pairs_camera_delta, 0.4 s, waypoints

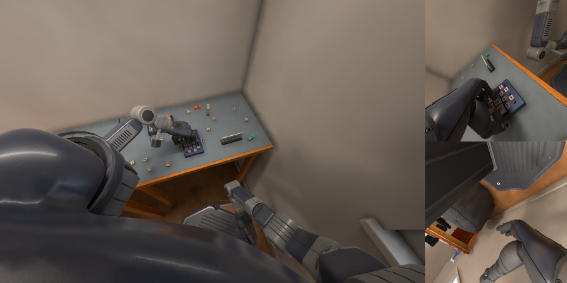R 167 444 644, 34 63 -70, 12 71 70, 96, tips 15 -12 123, 21 106 124, 4 106 125, -13 107 122, -28 104 102. L -125 6 693, 0 51 86, -98 19 -11, 15, tips 17 -26 106, 17 -70 108, 6 -43 72, -10 -40 63, -22 -39 59. Base. Camera 1437, 0 -52 -86

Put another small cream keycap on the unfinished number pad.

R: position x=+0 y=+0 z=+0 rotation rx=+0.3 ry=-0.5 rz=+0.0 | L: position x=-73 y=+26 z=-12 rotation rx=-0.3 ry=+23.4 rz=+37.2 grip=+5 thumb thumb_x=+0 thumb_y=+3 thumb_z=-1 index index_x=+0 index_y=-2 index_z=+0 middle middle_x=+0 middle_y=+0 middle_z=+1 ring ring_x=+0 ring_y=+0 ring_z=+2 little little_x=+0 little_y=+0 little_z=+1 | base forward=+0 left=+0 turn_left=+0.0
